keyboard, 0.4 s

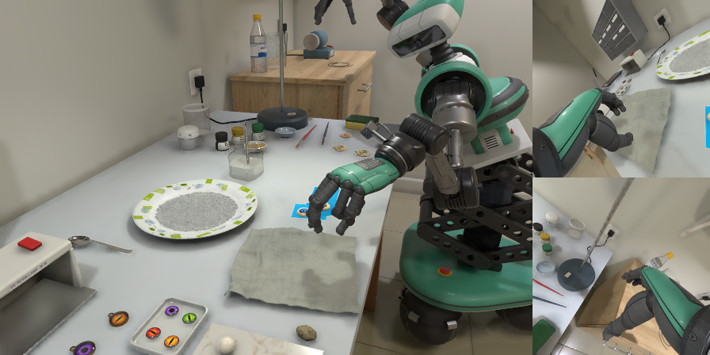R 222 91 1409, 0 100 0, -93 0 37, 96, tips 15 -12 123, 21 106 124, 4 106 125, -13 107 122, -28 104 102. L 94 355 581, -38 90 -20, 79 43 43, 42, tips 15 -18 125, 24 -75 125, 6 -76 125, -10 -40 66, -22 -39 60. Camera 414, -1 42 91, 100 3 0

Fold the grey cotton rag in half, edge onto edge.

L> a3 f15 w1
